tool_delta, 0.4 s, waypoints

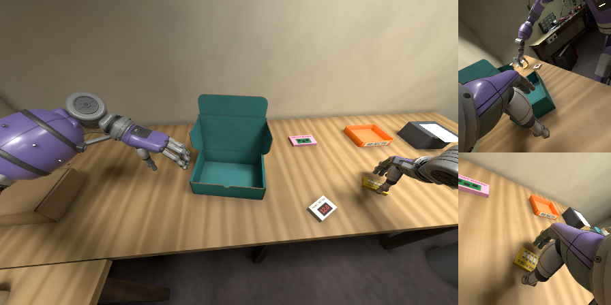R 507 437 289, 0 100 0, 53 0 85, 71, tips 15 4 125, 21 90 126, 4 90 126, -13 91 122. L -179 354 285, 24 97 -3, -96 25 10, 90, tips 15 6 124, 21 -99 125, 4 -99 125, -12 -100 121. Base. Head 0 46. Camera 475, 0 72 69, 100 0 0

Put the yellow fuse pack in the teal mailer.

R502501522500500500499t500500500i500500500m500499500r500500500 L500500500500500500499t500500500i501499500m500499499r499500500 B500500500 E500500
